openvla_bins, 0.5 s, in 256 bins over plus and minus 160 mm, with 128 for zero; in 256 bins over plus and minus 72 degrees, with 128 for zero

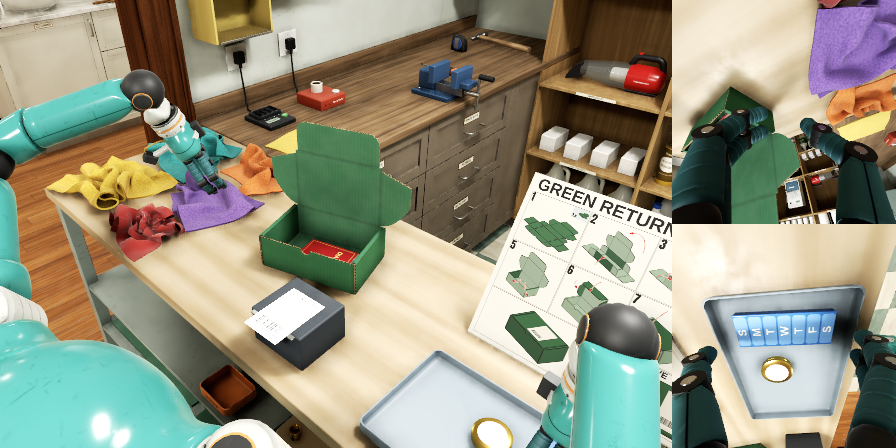R 268 299 680, -5 79 61, -72 39 -57, 126, tips 0 -83 141, 12 82 142, -12 81 142. L -249 -95 1102, 36 58 73, -33 -66 68, 35, tips 0 27 145, 12 -25 146, -12 -25 146. Base. Camera 1555, -2 -83 -55

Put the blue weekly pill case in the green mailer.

129 158 148 128 129 129 255 128 128 128 128 128 128 128 128 128 128 128 128 128 128 128 71 128 128 128 128 128 128 128 128 128 128 128 128
